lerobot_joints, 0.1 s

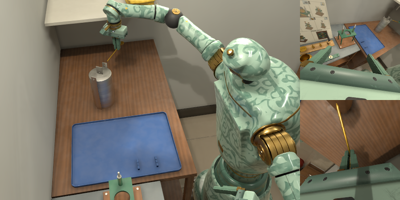R joints 138 59 -123 56 -117 122 -106, 538 -557 216, -1 -1 -100, 84 -54 0, 5. L joints 3 66 63 121 -102 111 -45, 390 403 305, 62 -56 -55, -62 -78 8, 110. Torso joints 226. Base. Camera 623 749 1112, -13 -70 -70, -98 20 -2
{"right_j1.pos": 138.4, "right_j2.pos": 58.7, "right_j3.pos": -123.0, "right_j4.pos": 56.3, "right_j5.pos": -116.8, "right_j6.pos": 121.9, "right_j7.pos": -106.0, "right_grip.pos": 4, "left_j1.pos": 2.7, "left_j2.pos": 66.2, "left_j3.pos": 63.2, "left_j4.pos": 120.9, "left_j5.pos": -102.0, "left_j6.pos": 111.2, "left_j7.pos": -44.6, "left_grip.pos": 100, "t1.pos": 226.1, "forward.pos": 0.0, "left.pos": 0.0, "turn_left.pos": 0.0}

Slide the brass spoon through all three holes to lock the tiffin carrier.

{"right_j1.pos": 137.2, "right_j2.pos": 57.4, "right_j3.pos": -122.7, "right_j4.pos": 53.9, "right_j5.pos": -116.2, "right_j6.pos": 121.2, "right_j7.pos": -106.7, "right_grip.pos": 0, "left_j1.pos": 2.7, "left_j2.pos": 66.2, "left_j3.pos": 63.3, "left_j4.pos": 121.0, "left_j5.pos": -102.0, "left_j6.pos": 111.2, "left_j7.pos": -44.6, "left_grip.pos": 100, "t1.pos": 226.1, "forward.pos": 0.0, "left.pos": 0.0, "turn_left.pos": 0.0}
